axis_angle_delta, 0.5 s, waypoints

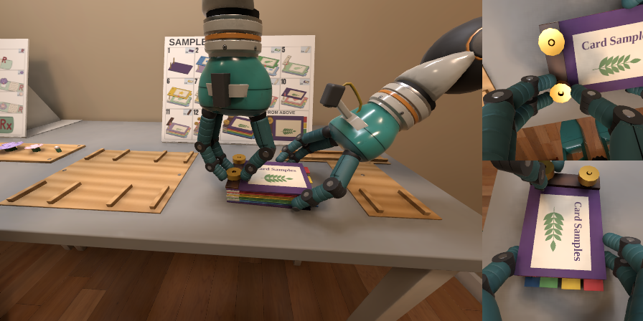R 418 -104 26, 11 67 -73, 99 -9 7, 87, tips 0 -53 146, 12 52 146, -12 50 147. L 408 -7 52, 0 0 -100, -39 -92 0, 16, tips 0 17 145, 12 -15 146, -12 -17 146. Base. Head -3 30. Camera 198 -5 189, 87 -4 -50, -5 -100 0

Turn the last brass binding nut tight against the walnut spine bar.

right position: 0.0 0.0 0.0; gripper: 7.2; thumb: 0.0 0.5 0.0; index: 0.0 -0.6 0.1; middle: 0.0 -0.4 0.0
left position: -0.1 0.1 0.0; rotation: 0.00 0.00 -1.00 62.0; gripper: 0.1; thumb: 0.0 -1.2 -0.4; index: 0.0 0.7 -0.2; middle: 0.0 0.7 -0.2
base: 0.0 -0.1 0.0
